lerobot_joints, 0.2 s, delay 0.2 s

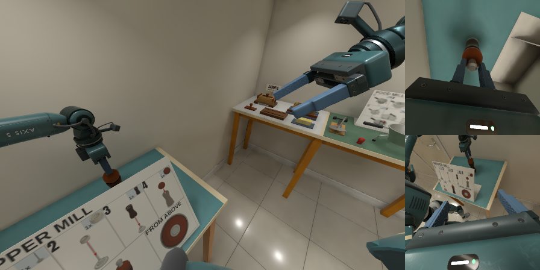R joints 64 69 -15 113 -54 91 -15, 363 -241 475, 22 76 -61, 94 -33 -7, 110. L joints 104 47 -112 87 -80 79 -15, 518 282 191, 0 0 -100, -78 -62 0, 29. Torso joints 493. Base. Camera 117 -15 578, 82 -13 -56, -16 -99 0
{"right_j1.pos": 63.7, "right_j2.pos": 68.8, "right_j3.pos": -15.4, "right_j4.pos": 112.5, "right_j5.pos": -53.6, "right_j6.pos": 91.2, "right_j7.pos": -14.6, "right_grip.pos": 100, "left_j1.pos": 103.7, "left_j2.pos": 47.1, "left_j3.pos": -111.7, "left_j4.pos": 86.5, "left_j5.pos": -79.7, "left_j6.pos": 79.2, "left_j7.pos": -14.7, "left_grip.pos": 26, "t1.pos": 493.3, "forward.pos": 0.0, "left.pos": 0.0, "turn_left.pos": 0.0}

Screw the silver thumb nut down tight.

{"right_j1.pos": 63.4, "right_j2.pos": 68.9, "right_j3.pos": -15.3, "right_j4.pos": 112.6, "right_j5.pos": -53.6, "right_j6.pos": 91.1, "right_j7.pos": -14.7, "right_grip.pos": 100, "left_j1.pos": 104.9, "left_j2.pos": 46.6, "left_j3.pos": -113.8, "left_j4.pos": 86.5, "left_j5.pos": -78.7, "left_j6.pos": 78.1, "left_j7.pos": 35.5, "left_grip.pos": 26, "t1.pos": 494.4, "forward.pos": -0.2, "left.pos": 0.1, "turn_left.pos": 0.0}
